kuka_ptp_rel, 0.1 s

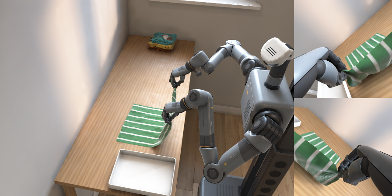R joints 32 80 -28 144 52 -78 64, 494 -188 227, 6 0 -100, 99 9 6, 0, tips 18 46 121, 24 57 126, 6 55 125, -13 48 121. L joints 32 26 -31 135 16 -112 47, 494 87 227, 7 1 -100, -99 8 -7, 0, tips 15 -45 121, 24 -54 124, 6 -55 124, -13 -51 121. Torso joints 675. Base. Camera 443 1044 1208, 13 -74 -66, -98 -19 1

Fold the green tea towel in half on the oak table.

R: PTP_REL {A1 0.25, A2 -0.27, A3 -0.32, A4 -0.38, A5 -0.07, A6 -0.01, A7 -0.18}
L: PTP_REL {A1 0.06, A2 -0.01, A3 0.04, A4 -0.36, A5 0.09, A6 0.22, A7 -0.08}
SET_base({forward 13.2, left 0.0, turn_left 0.03})
